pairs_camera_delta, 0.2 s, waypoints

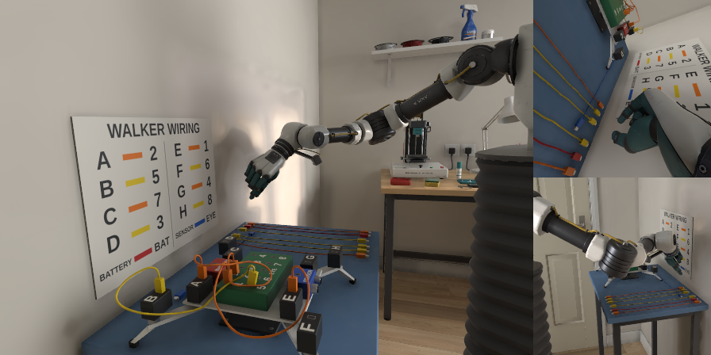R -34 49 929, -47 82 33, -40 13 -91, 6, tips 15 32 125, 15 62 126, 7 43 74, -10 40 66, -22 39 59. Base. Camera 324, -4 -99 -16

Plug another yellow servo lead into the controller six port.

position x=-12 y=+26 z=+25 rotation rx=+4.1 ry=-3.2 rz=+7.4 thumb thumb_x=+0 thumb_y=+0 thumb_z=+0 index index_x=+0 index_y=+0 index_z=+0 middle middle_x=+0 middle_y=+0 middle_z=+0 ring ring_x=+0 ring_y=+0 ring_z=+0 little little_x=+0 little_y=+0 little_z=+0 | base forward=+0 left=+0 turn_left=+0.0
